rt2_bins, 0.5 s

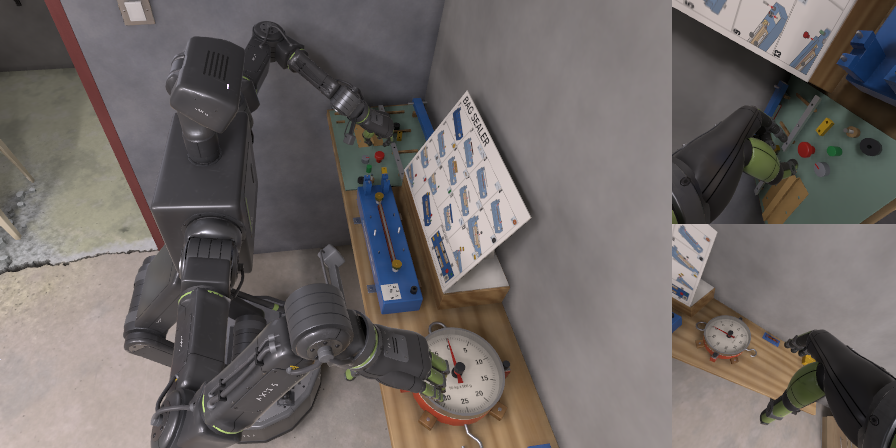R 342 -477 429, 0 0 -100, 100 0 0, 96, tips 15 -12 123, 21 106 124, 4 106 125, -13 107 122, -28 104 102. L 441 365 93, 4 34 -94, -99 12 0, 17, tips 15 -24 124, 15 -69 126, 7 -43 74, -10 -40 66, -21 -39 59. Base. Camera 233 -730 1095, 5 62 -79, 100 -5 3

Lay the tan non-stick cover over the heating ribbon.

0 128 128 128 128 128 128 0 128 128 128 128 128 128 128 128 128 128 128 128 128 128 128 121 221 102 148 126 161 209 128 128 128 128 128 128 128 128 128 128 128 128 128 128 128 128 128 128
